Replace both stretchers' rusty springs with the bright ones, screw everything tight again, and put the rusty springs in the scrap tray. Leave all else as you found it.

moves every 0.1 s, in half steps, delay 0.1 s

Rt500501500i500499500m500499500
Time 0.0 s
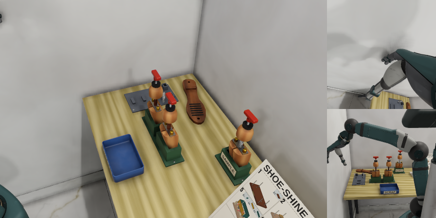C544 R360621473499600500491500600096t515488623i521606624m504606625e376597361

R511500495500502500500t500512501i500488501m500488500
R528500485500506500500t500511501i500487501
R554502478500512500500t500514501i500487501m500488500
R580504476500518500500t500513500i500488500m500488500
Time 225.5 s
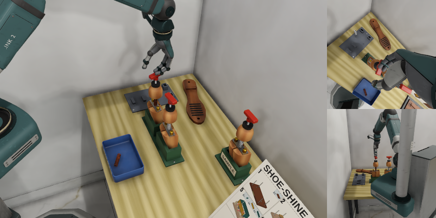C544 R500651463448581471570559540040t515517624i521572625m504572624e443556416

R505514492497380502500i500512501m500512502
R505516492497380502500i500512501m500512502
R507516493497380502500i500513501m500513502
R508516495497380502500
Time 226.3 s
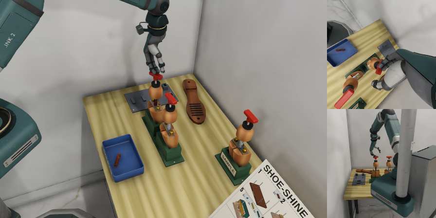C544 R507651461539580455449560562043t515517624i521575625m504575625e441556418

R508518505497380502500m500514502
R504518507498382501500
R505518508498392501500
R503516508498408501500i501514501
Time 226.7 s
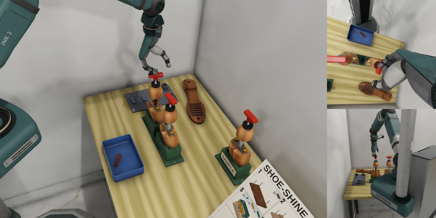C544 R509650464561580500420561500043t515517624i521575625m504575625e438553417

R504510507498436501500
R506500506500468500500m500513502
R506496501500504500500
R502494496500536500500i500509500
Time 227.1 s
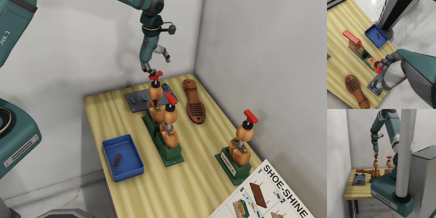C544 R509649466553580527429560463049t515517624i521580626m504581626e438552416

R497494492500570500500i500505500m500504501
R494494490500596500500i500501499m501500500
R494496490500610500500i500496500m500496500
R495498492500616500500i500491500m500491499
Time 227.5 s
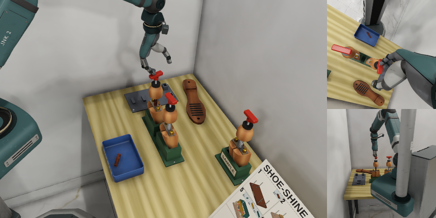C544 R509648464560580500420560499055t515517624i521587626m504587627e438553416

R494500494500618500500i500491500m500491499
R492502495500618500500m500493498
R492502495500618500500
R491502496499618498500
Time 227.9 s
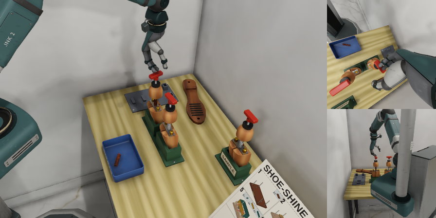C544 R507648461539580454447560560045t515517624i521578626m504578626e440556418

R490502499500618500500i500499500
R490500504499618498500
R492500505499618498500
R492502505499618498500
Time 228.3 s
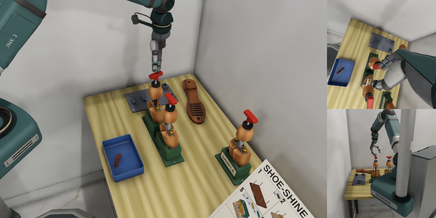C544 R503648460490580440513561579044t515517624i521576626m504576625e442557418

R494502506499618498500
R495500508499618498500
R497500511499618498500
R499502510499618498500
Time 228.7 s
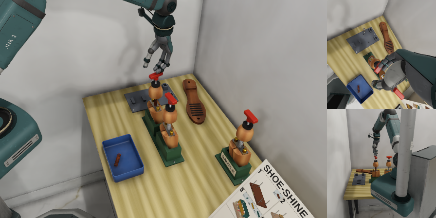C544 R500648462448579469568561541044t515517624i521576626m504576625e443556416

R504500510499618498500
R503500508500620500500
R504502507500618500500
R507502507499618498500
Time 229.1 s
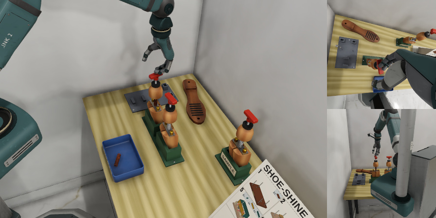C544 R500648466443580520575561472044t515517624i521576626m504576625e441553413

R509500506500618500500
R509500504500618500500
R510500501500618500500
R509502499500618500500
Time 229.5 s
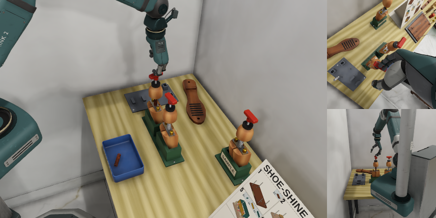C544 R503648469479580556527560425044t515517624i521576626m504576625e438551413

R510502496500612500500
R508502495500602500500
R506500494500580500500
R502500496500554500500
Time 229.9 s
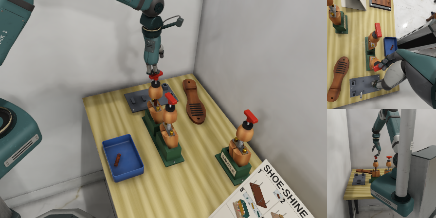C544 R507649468527580554464560429044t515517624i521576626m504576625e437551414

R502500499500528500500
hold
hold
hold
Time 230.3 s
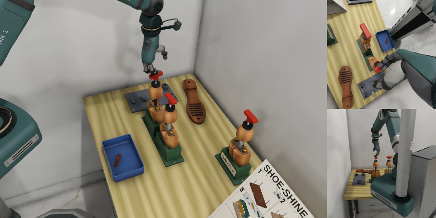C544 R508649468540580545447560440044t515517624i521576626m504576625e437551414

R500510500
R500518500
R498520501500494500500
R498518501500482500500
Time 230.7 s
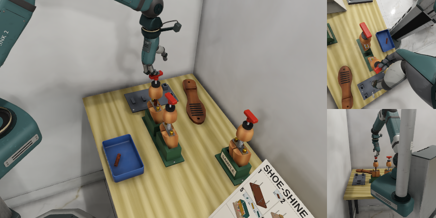C544 R508650468540580545447560440043t515517624i521575625m504575625e437551415

R499516506500456500500i500504500
R500514507500428500500m500506502
R497514507500406500500i499507500m500508502
R495514508502390499500i499507501m500509503
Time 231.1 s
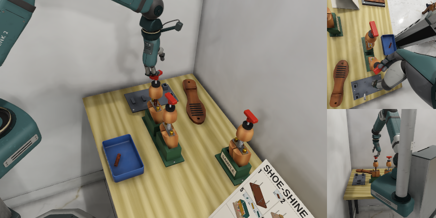C544 R506651468524580555467560427039t515517624i522572625m504571624e438552414

R493514507502382499500i499508501
R490514504502380499500i499508501m501510502
R489514502502382499500i499509501m501510502
R490514499502382499500m501511502
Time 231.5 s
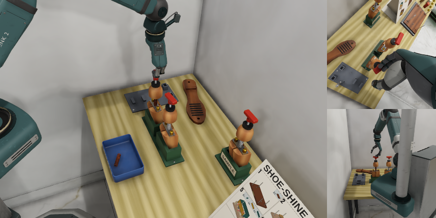C544 R503651469475580555532560427040t515517624i521573625m504572625e439552413

R492516498502382499500i500509501
R492516495500380500500m501511502
R493516493500380500500i500510502
R495516492498380501500m501511502
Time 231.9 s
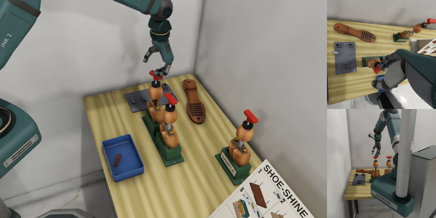C544 R500650466443580517577560477042t515517624i521574625m504574625e442554414

R496516490498380501500i500510501m501512502
R499516491497382502500i500511500
R501518490497382502500i500512500
R502516492497380502500m501512501
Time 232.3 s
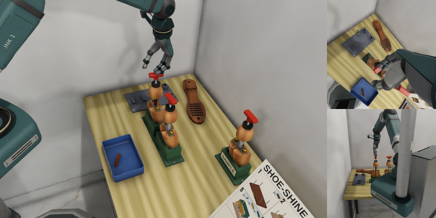C544 R500650463451581468567559544042t515517624i521574625m504574625e443556416

R505516492497380502500i500512501m500513502
R507516493495380503500i500512501
R508516495495382503500m500513502
R510518496497382502500i500512501
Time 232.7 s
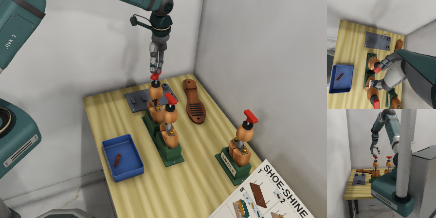C544 R503650460494581441510559580043t515517624i521575625m504575625e442557418

R511518498497380502500
R510518501497380502500i500513500
R511518503497382502500
R509518504497380502500m500513501
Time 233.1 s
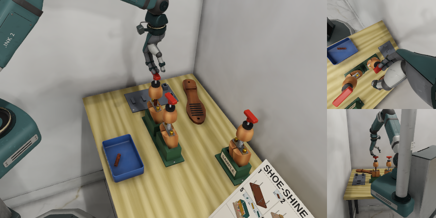C544 R507650461542580457446560559043t515517624i521575625m504575625e440556418

R509518506497380502500i500513501
R507518507498384501500
R505518508498396501500
R503516508498414501500m500512502
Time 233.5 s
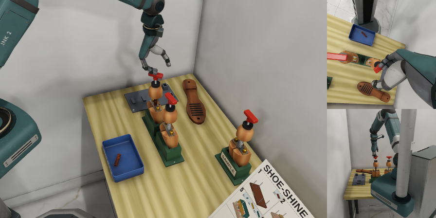C544 R509650464560580503420560496044t515517624i521576625m504576625e438553417

R505508508500444500500
R508498505
R506494501500512500500
R501492497500542500500i500506500m500505500
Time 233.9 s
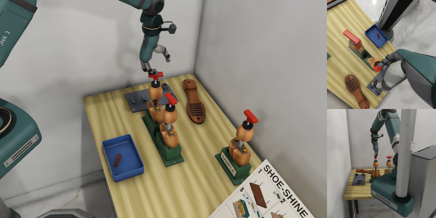C544 R509649466553580527429560463049t515517624i521581626m504582626e438552416

R497492492502574499500i500503500m500501500
R495494489501598497500i500498500m500495500
R494498490500612500500i500492499m500491499
R495500492500616500500i500491500m500491499
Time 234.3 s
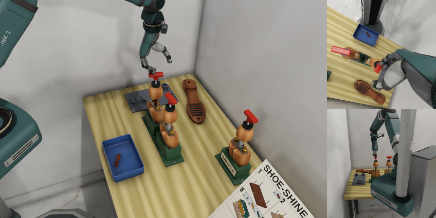C544 R509647464560580498420560502054t515517624i521586626m504585627e438553416

R494500494500616500500i500493500
R491502494500616500500i500496500
R491502496500618500500
R492500498500618500500
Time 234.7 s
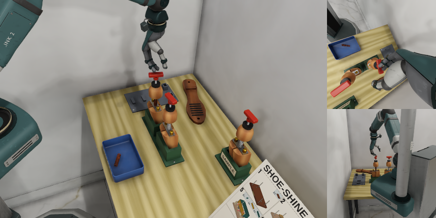C544 R507647460538580453449560562045t515517624i521577626m504577626e440555418

R490502499500618500500
R489502502500616500500
R492500505500618500500
R493500507500618500500
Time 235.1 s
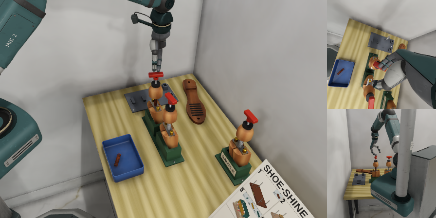C544 R503648460488580441515560578044t515517624i521576626m504576626e442557417

R494502506500618500500
R495502508500616500500
R497500511500616500500
R499500510500618500500
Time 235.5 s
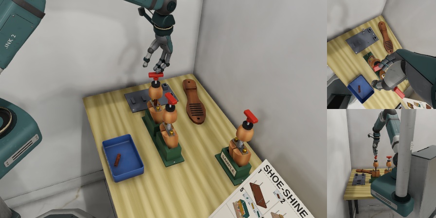C544 R500648463447579470569561539044t515517624i521576626m504576626e442556415

R504500510499618498500
R505502508499616498500
R505502508500616500500
R507500507500618500500
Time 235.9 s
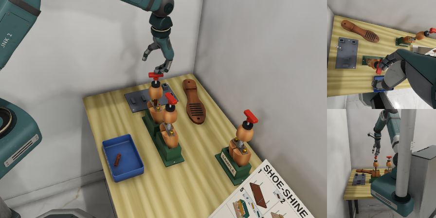C544 R500648467443580521574561472044t515517624i521576626m504576626e441553413

R508500505500618500500
R508502502500616500500
R510502501500618500500
R509502499500616500500
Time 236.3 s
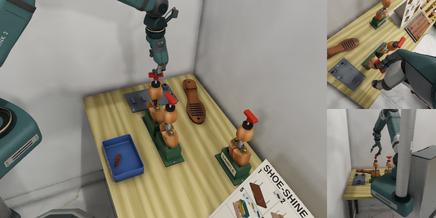C544 R503648469479580556527560425044t515517624i521576626m504576626e438551413

R508502497500612500500
R508500495500602500500
R507500496500580500500
R503500498500554500500
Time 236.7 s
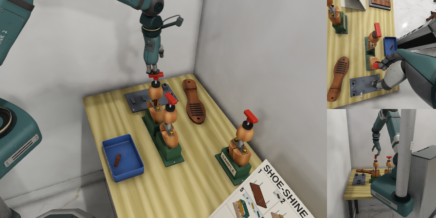C544 R507648468527580554464560429044t515517624i521576626m504576626e437551414

R501500497500528500500
hold
hold
hold
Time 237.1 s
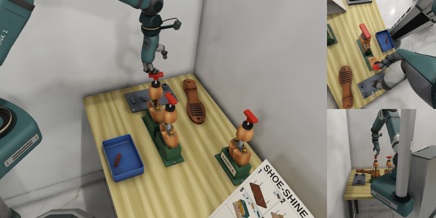C544 R508648468540580545447560441044t515517624i521576626m504576626e436551414

R501510502
R500518500
R500520500500494500500
R498518501500482500500
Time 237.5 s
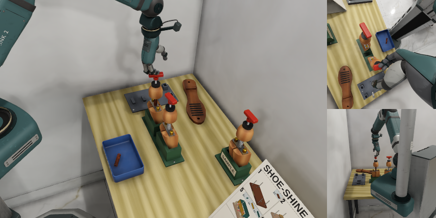C544 R508650468540580545447560440043t515517624i521575625m504575625e437551415

R498516504500456500500i500503500
R499514506500430500500i500505501m500506501
R498512508500406500500i500506501m500508502
R495512508502390499500i500507501m500509502
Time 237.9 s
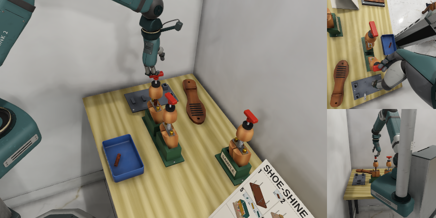C544 R506651468524580554466560427039t515517624i521572625m504570624e438551414

R492512505502382499500i500508501m500510502
R490514504502380499500i500509501m500511502
R491514501500380500500i500509501
R490514499500380500500i500509501m500511502
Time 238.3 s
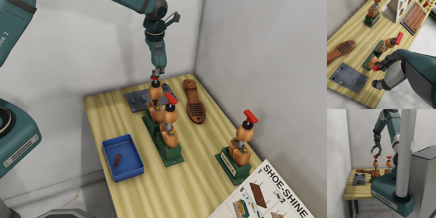C544 R503650469476580555531560426040t515517624i521573625m504572625e439552413

R492514498500380500500i500510501m501512501
R492516495500380500500
R493516493500380500500i500510501m501512501
R495516492498380501500
